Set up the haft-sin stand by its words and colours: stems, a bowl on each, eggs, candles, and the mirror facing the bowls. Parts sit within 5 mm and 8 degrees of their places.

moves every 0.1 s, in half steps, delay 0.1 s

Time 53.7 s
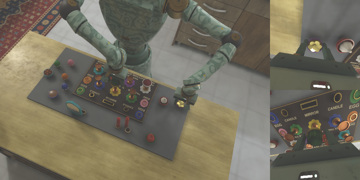C558 R499746407500600500407500538065e445672451 L589767389501600501407501537050e635687439

R502494501 L501496503
R500478500 L501484503
R500460500 L499464502
R494440499 L494440503
R485430499 L487420507
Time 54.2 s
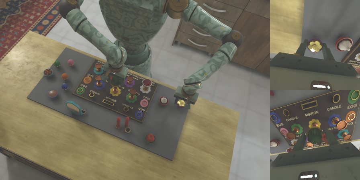C558 R499741407500600500407500538065e445667452 L589762390501600501407501537050e636685440

R463440497497500501500 L473414513
R445462494495500502500 L460420520
R422486489495500502500 L447430524
R409506489494500503500 L435444529500500500500e483490473
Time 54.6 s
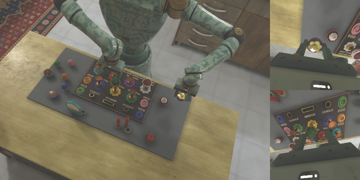C558 R492730406500600498407501538065e439662454 L584747392501600500407500537050e637683440

R403518488492500503500 L421460535
R401524487491500504500 L411472541
R403526488491500504500 L406484546
R403526488491500504500 L404490545
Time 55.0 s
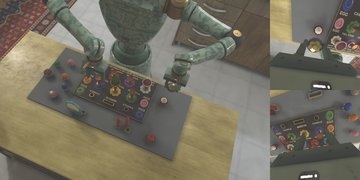C558 R472733403498600493407501538065e426662459 L568738399501600500407501537050e632682433

R403524488489500503500 L402492546
R403526488488500505500 L399492547
R404526486490502506500 L401492548501500503500
R404524486490500506500 L402494546
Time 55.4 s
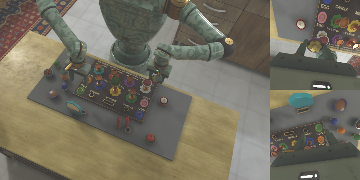C558 R449739400494599484407501538065e412666466 L545736410502600500407501537050e614683418

R404524486491500504500 L402502546
R404526489491500504500 L407514544
R407532488491500504500 L424534537
R415538490492500503500 L445550528
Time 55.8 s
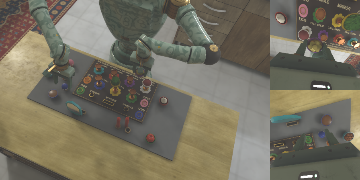C558 R429745397491597478407500538065e404670472 L525738419501600500407501537050e595684408

R443548493495500502500 L469550516
R466550496496500503500 L485544508
R488534498 L496528503
R497514501 L500514500
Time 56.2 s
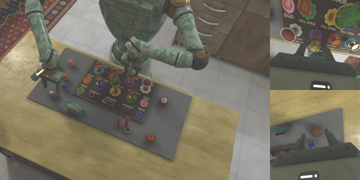C558 R418755395490596475407500538065e403677473 L519748422501600500407501537050e590691408

hold
R502500501
L502498501
hold
hold
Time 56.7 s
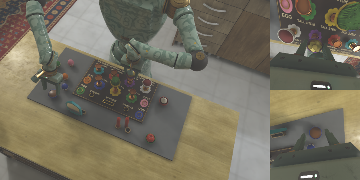C558 R417756395490596475407500538065e403677473 L519749422501600500407501537050e590691408

hold
R501498503
hold
R501498503
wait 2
R500510500498502499500 L499506502
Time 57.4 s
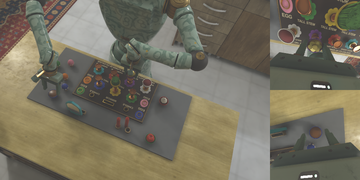C558 R418756396490596475407500538065e402677474 L519749422501600500407501537050e590691408

R500522500 L499512502
R499532502 L499516502
R500534500499500502500 L500516500
R502532501 L500516500
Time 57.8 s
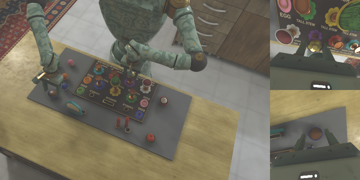C558 R417762395490596474408500538065e403681473 L519752422501600500407501537050e590693408

R501524503 L500514500
R499512502 L500510500
hold
hold
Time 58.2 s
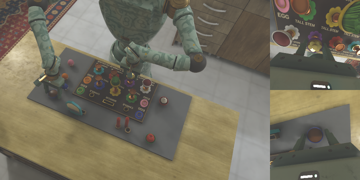C558 R417765395489596474408500539065e404683472 L519754422501600500407501537050e590695409

hold
R501500503500500500482 L501500503500500500515
hold
hold
R500498500
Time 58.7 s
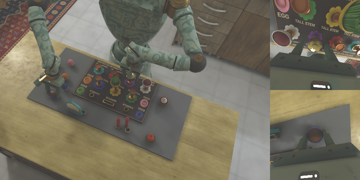C558 R418765396489596474408500539050e403683473 L519755422501600500407501537065e590695409

R500492500e503490499 L500484500
R500482500 L500462500
R504466502 L500438500
R511452506 L503424499
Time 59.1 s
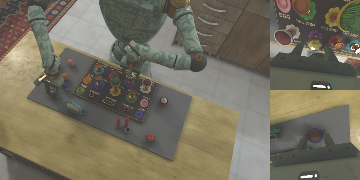C558 R418763396489596474408500539050e403680473 L519749422501600500407501537065e590690408

R523442508 L509432478
R540440514 L519464447497500501500
R556448518 L529494418495500502500
R569458523 L536508397492500503500
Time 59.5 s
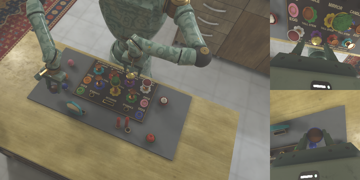C558 R424752398489596474408500539050e403672474 L521739415500600499407501537065e595685409

R576466526 L537514391489500503500
R579472530 L538516389489500503500
R582476529 L538516389488500505500
R582478529501498498500 L538514389487500504500
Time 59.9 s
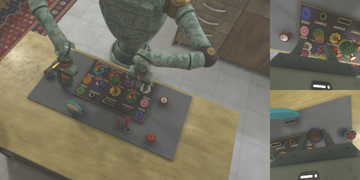C558 R437746402489596474408500539050e405668472 L528741395498600494407500537065e600688411

R582478529 L538514384485500503500
R580478528e534476477 L536514388487500504500
R580478528 L536516388486500506500
R580478528 L538516389486500506500
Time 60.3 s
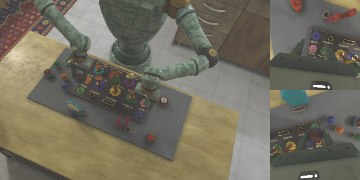C558 R457741409489596474407500538050e413663467 L536744368494599485407500537065e603692413

R577480529 L537518391487500504500
R572484526 L535522394489500503500
R555494520 L528534411489500503500
R536504514 L518548439
